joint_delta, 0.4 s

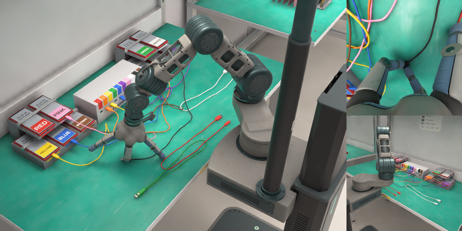R joints 46 -101 35 102 3 33 -74, 448 235 23, 14 11 -98, -60 80 1, 6, tips 0 -13 157, 125 0 138, 0 13 157, -124 0 138. Torso joints 561. Base. Camera -368 1107 1201, 44 -63 -64, -82 -58 0

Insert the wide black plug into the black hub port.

R500500503501500496501494t500505500i500500500m500496500r500500499 B500500500
